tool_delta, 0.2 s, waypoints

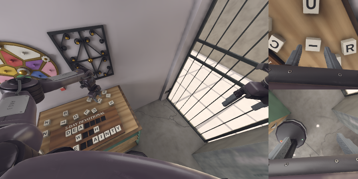R 467 346 200, 0 100 0, 99 0 -16, 110. L -320 660 454, 0 100 0, 24 0 97, 52. Base. Camera 726, 0 76 64, 100 0 0

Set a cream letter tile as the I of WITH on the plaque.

R500500500500500500500 L500499518500500500500 B500500500
